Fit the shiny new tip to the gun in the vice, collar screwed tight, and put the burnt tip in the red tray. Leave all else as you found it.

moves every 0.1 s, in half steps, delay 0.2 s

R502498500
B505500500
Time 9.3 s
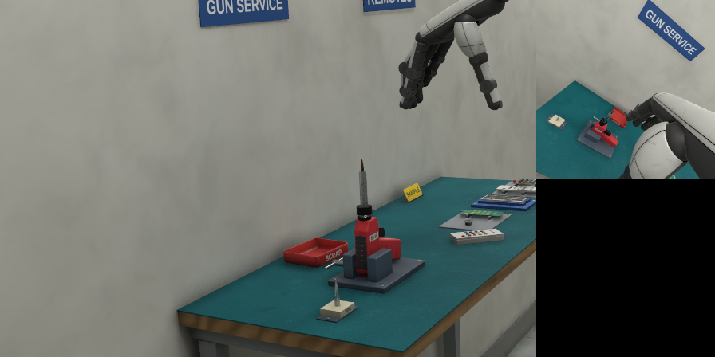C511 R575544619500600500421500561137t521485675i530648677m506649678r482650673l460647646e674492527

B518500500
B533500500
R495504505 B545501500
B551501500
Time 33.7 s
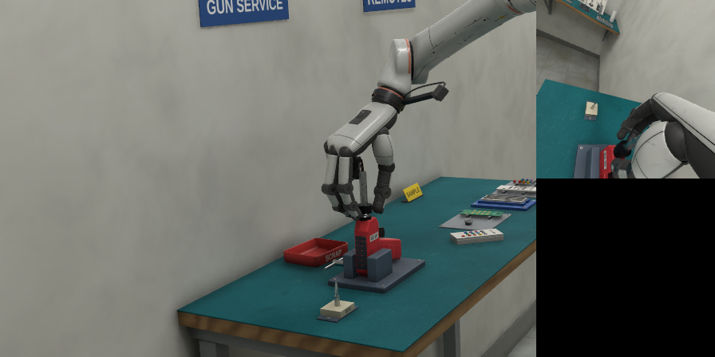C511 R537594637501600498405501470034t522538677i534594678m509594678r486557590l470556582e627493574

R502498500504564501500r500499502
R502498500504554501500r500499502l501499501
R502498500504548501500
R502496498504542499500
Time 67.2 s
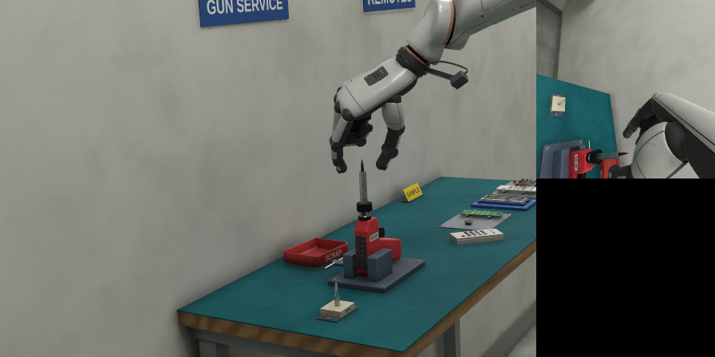C511 R537573634490592539402497482030t521530677i521601678m509562605r486558594l470555585e648491549

R499506492517518504500t500511500i500494500
R499504492514516502500t500509500i500494500
R499504492514514502500t501505498i501491498m500500499r500500499l500500499
R499504494512512502500t500501500i500497500m500500501r500499500l501500500
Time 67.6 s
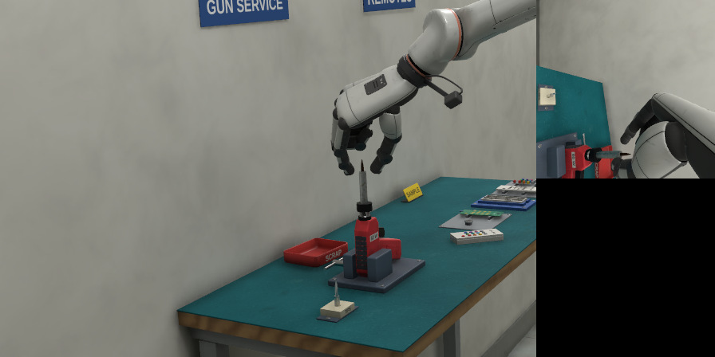C511 R537574633494586551400496495011t521543677i522589678m509562605r486558594l470555585e654492547

R499504494510512501500t500504499i501495499m501500500
R499504496510512501500t501514497i502488496m500500497r500500497l500501497
R499504496510512501500t500499500i500501500m500501500r499500500l499500500
R499504496512512500500t499497501i498506501m500500501l500500501
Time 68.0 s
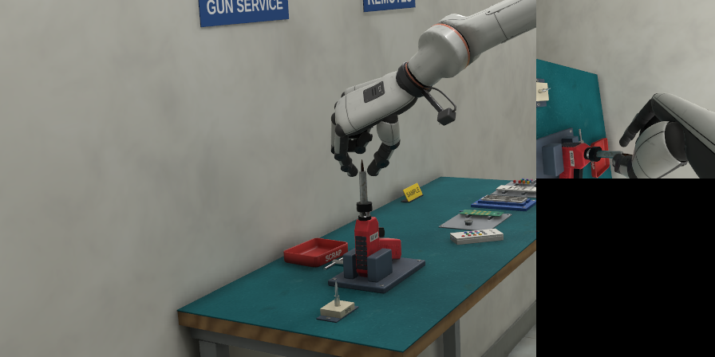C511 R537575632498582558400495503005t522547676i523584678m509562605r486557593l470555585e656492547

R497504496512512498500i498510503m500500502r500500502
R497504496512512498500
R498504498514514498500
R498506498514514498500
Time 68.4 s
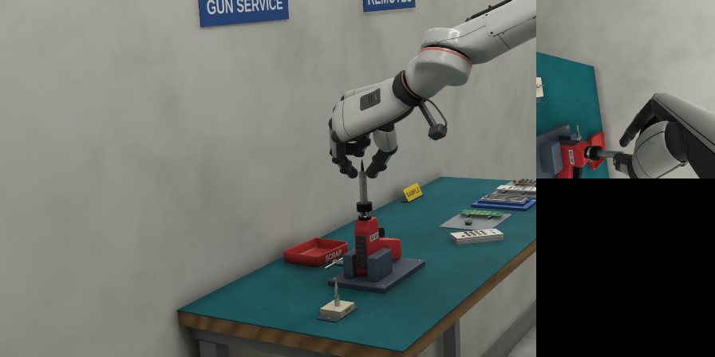C511 R536576632504576565401494513005t521548676i522585678m509562605r486557593l470556585e656492550

R498508498514514498500
R500510500512514498500
R500514502512512498500
R499514504510510499500
